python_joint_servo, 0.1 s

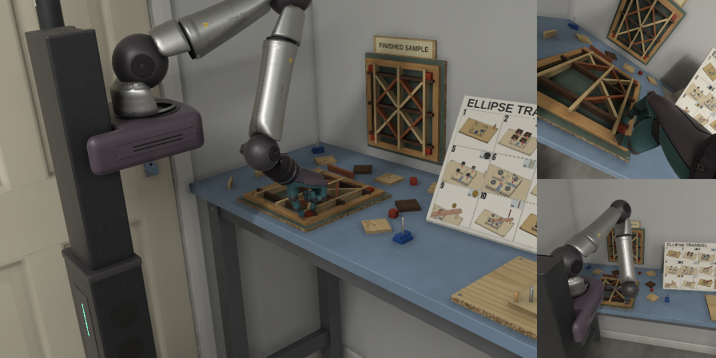R joints 20 72 -25 127 -45 -75 18, 360 -146 919, 15 12 -98, 99 1 15, 10, tips 15 29 124, 16 65 125, 7 42 70, -10 39 62, -21 39 57. Torso joints 888. Base. Camera -475 -1225 1508, 53 78 -35, 81 -59 -8
arm.servo_j([0.357, 1.262, -0.443, 2.208, -0.780, -1.301, 0.306])
arm.gripper.move(0.010)
arm.move_thumb(0.015, 0.029, 0.124)
arm.move_index(0.016, 0.065, 0.125)
arm.move_middle(0.007, 0.042, 0.070)
arm.move_ring(-0.010, 0.039, 0.062)
arm.move_little(-0.021, 0.039, 0.057)
torso.move(0.888)
base.move(0.000, 0.000, 0.000)

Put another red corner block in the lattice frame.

arm.servo_j([0.356, 1.258, -0.445, 2.212, -0.781, -1.301, 0.307])
arm.move_middle(0.006, 0.042, 0.072)
arm.move_ring(-0.010, 0.039, 0.064)
arm.move_little(-0.021, 0.039, 0.059)
